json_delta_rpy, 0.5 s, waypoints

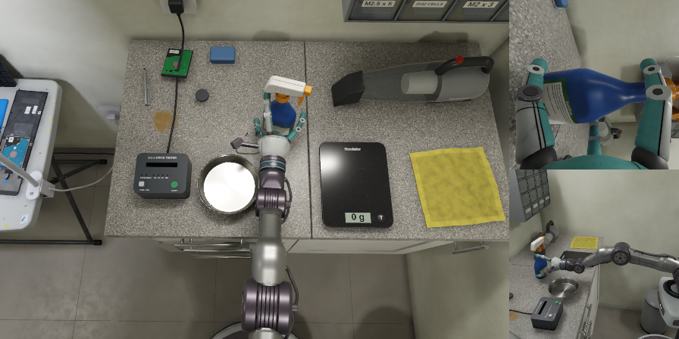R 784 -41 91, 100 -6 -8, 2 -65 76, 119, tips 0 -69 123, 59 34 123, -59 34 123. Camera 379 6 894, 31 0 -95, 1 -100 0

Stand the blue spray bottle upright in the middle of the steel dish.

{"arm": {"position": {"x": -0.2, "y": 0.2, "z": 0.3}, "grip": 0.80, "thumb": {"thumb_x": 0.0, "thumb_y": 14.5, "thumb_z": -0.1}, "index": {"index_x": -13.9, "index_y": -7.8, "index_z": 0.0}, "middle": {"middle_x": 13.9, "middle_y": -7.8, "middle_z": 0.0}}}
